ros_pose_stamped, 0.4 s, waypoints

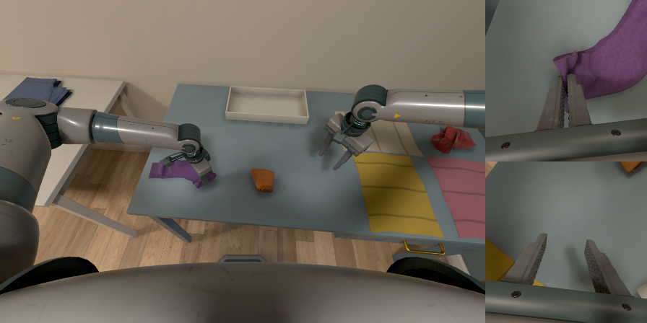R 503 -313 988, 1 0 -100, 84 55 1, 60. L 484 157 865, -3 -1 -100, 81 59 -3, 7. Base. Head 0 58. Camera 125 -1 1582, 53 0 -85, 0 -100 0
right_pose: {position: {x: 0.5027, y: -0.3128, z: 0.9881}, orientation: {x: 0.477, y: 0.879, z: 0.002, w: 0.003}}
right_gripper: {position: 0.0600}
left_pose: {position: {x: 0.4839, y: 0.1567, z: 0.8647}, orientation: {x: -0.453, y: -0.892, z: 0.012, w: 0.008}}
left_gripper: {position: 0.0066}
base: {forward: 0.0000, left: 0.0000, turn_left: 0.000}
head: {pan: 0.000, tilt: 1.011}

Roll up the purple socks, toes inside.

right_pose: {position: {x: 0.5026, y: -0.3127, z: 0.9880}, orientation: {x: 0.477, y: 0.879, z: 0.002, w: 0.003}}
left_pose: {position: {x: 0.4894, y: 0.1615, z: 0.8705}, orientation: {x: -0.446, y: -0.894, z: 0.047, w: 0.024}}
left_gripper: {position: 0.0055}
base: {forward: 0.0001, left: 0.0000, turn_left: 0.000}
head: {pan: 0.002, tilt: 1.011}
